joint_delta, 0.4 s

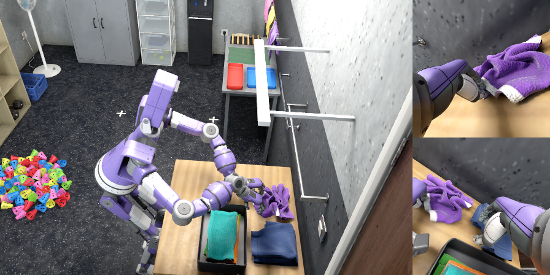R joints 97 42 -73 93 44 -68 54, 631 -177 915, 4 0 -100, 100 -2 4, 38, tips 15 20 124, 21 74 125, 4 74 125, -12 74 122. L joints 103 3 -116 60 24 -69 114, 677 26 799, 35 14 -93, -86 -34 -38, 3, tips 15 -39 124, 21 -56 125, 4 -57 125, -13 -57 122. Torso joints 416. Base. Camera 473 -1353 2391, -6 75 -66, 100 10 2

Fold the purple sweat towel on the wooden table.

R500500500500500500500499t500500500i500500500m500501500r500500500 L517580492613471501511503t500503500i500500500m500500500r500499500 B500500500
